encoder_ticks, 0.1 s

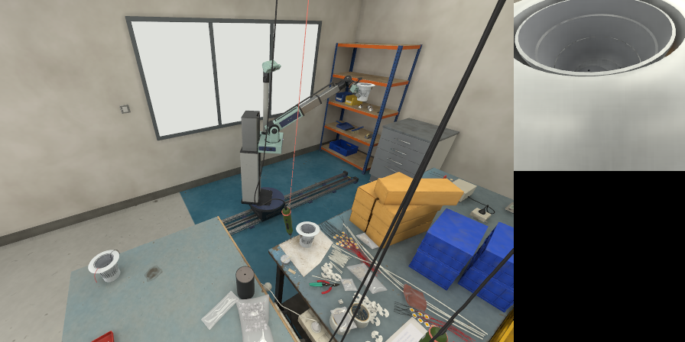R joints -14 122 172 172 -60 -88 -127, 825 -8 700, 49 -77 -41, -84 -54 0, 84. Torso joints 638. Base. Camera 210 -2119 1174, -13 84 -53, 99 15 0
1888,3435,172,172,1368,1045,606,84,638,0,0,2048

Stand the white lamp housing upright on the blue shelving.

1886,3436,172,172,1365,1044,607,64,638,18,15,2065
